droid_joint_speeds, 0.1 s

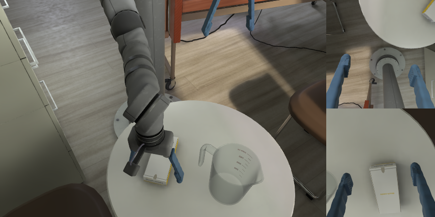R joints 47 3 29 54 124 117 -15, 645 -407 752, 5 2 -100, -76 -65 -5, 124. L joints 90 12 -87 93 127 -113 93, 491 -33 983, 0 0 -100, -42 -91 0, 124. Camera 933 -585 1385, -54 39 -74, 58 81 0

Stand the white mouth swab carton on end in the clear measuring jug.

[0.01, 0.02, 0.03, -0.01, 0.01, 0.03, 0.03, 0.00, 0.00, 0.00, 0.00, 0.00, 0.00, 0.00, 0.00, 0.00]
